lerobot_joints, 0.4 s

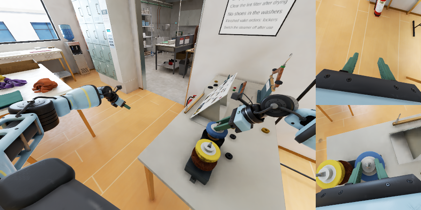R joints 113 34 -85 83 -77 61 -31, 612 -87 958, 15 55 -82, 97 -25 1, 35. L joints 103 56 -90 54 -74 44 -27, 680 511 841, 54 -17 -82, -31 -95 0, 56. Torso joints 404. Base. Camera 194 35 1324, 73 32 -60, 40 -92 0
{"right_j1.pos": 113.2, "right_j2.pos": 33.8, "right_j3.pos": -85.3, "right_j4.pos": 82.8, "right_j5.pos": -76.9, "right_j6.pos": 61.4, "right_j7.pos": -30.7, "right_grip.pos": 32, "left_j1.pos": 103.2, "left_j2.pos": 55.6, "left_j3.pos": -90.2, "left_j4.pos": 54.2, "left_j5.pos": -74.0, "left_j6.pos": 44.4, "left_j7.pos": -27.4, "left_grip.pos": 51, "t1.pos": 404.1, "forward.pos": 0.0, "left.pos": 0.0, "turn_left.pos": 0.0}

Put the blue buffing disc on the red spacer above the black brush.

{"right_j1.pos": 113.1, "right_j2.pos": 33.9, "right_j3.pos": -85.4, "right_j4.pos": 82.9, "right_j5.pos": -77.0, "right_j6.pos": 61.4, "right_j7.pos": -30.6, "right_grip.pos": 47, "left_j1.pos": 103.2, "left_j2.pos": 55.6, "left_j3.pos": -90.2, "left_j4.pos": 54.2, "left_j5.pos": -74.0, "left_j6.pos": 44.4, "left_j7.pos": -27.4, "left_grip.pos": 51, "t1.pos": 404.0, "forward.pos": 0.0, "left.pos": 0.0, "turn_left.pos": 0.0}
